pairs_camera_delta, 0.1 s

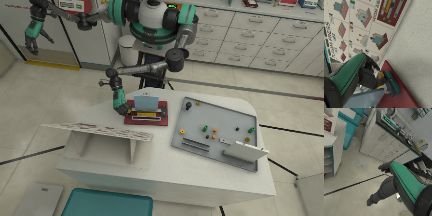R -660 -340 943, -8 54 84, -45 73 -52, 96, tips 15 -12 123, 21 106 124, 4 106 125, -13 107 122, -28 104 102. L -195 20 943, 48 59 65, 18 -79 58, 17, tips 20 -24 125, 15 -66 125, 6 -44 74, -10 -41 66, -21 -39 59. Base. Camera 868, 8 -55 -83

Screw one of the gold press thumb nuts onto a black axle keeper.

R: position x=+2 y=+1 z=-1 rotation rx=+0.1 ry=-0.1 rz=+0.1 thumb thumb_x=+0 thumb_y=+0 thumb_z=+0 | L: position x=+15 y=+5 z=+1 rotation rx=-0.2 ry=+0.2 rz=-0.3 grip=-4 thumb thumb_x=-11 thumb_y=-3 thumb_z=+0 index index_x=-1 index_y=+0 index_z=+0 middle middle_x=+0 middle_y=+0 middle_z=+0 ring ring_x=+0 ring_y=+0 ring_z=-1 little little_x=+0 little_y=+0 little_z=+0 | base forward=+0 left=+0 turn_left=+0.0
